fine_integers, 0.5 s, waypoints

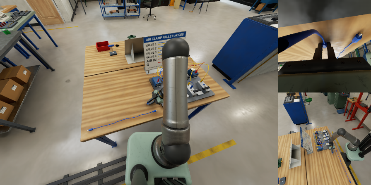R 387 67 16, -15 67 -73, -98 -22 0, 13. Base. Head 0 55. Camera 4 150 714, 58 0 -82, 0 -100 0
38652,6715,1559,-20004,15975,7896,1347,0,0,0,12,9580

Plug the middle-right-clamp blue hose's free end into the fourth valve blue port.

44938,-2380,16338,-26505,13312,4264,50,-2,8,0,19,9578
